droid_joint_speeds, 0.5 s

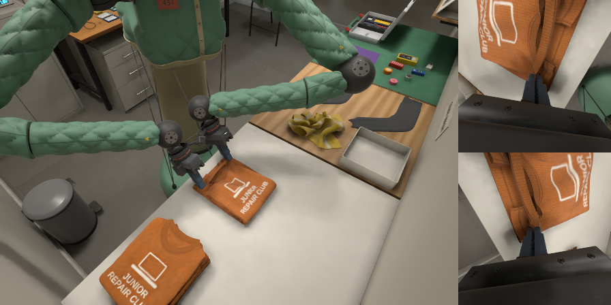R joints 67 50 -106 130 25 -59 -22, 572 -109 836, 45 27 -85, 73 43 53, 3. L joints 67 25 -110 128 34 -106 50, 495 21 837, 45 27 -85, -73 -43 -53, 3. Torso joints 773. Base. Camera 1057 -200 1586, -60 24 -77, 37 93 0

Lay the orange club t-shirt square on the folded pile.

[0.02, 0.00, 0.00, 0.01, 0.05, -0.01, -0.02, 0.78, 0.00, 0.01, 0.02, 0.01, 0.02, 0.01, -0.01, 0.75, 0.000, 0.000, 0.000, 0.000]
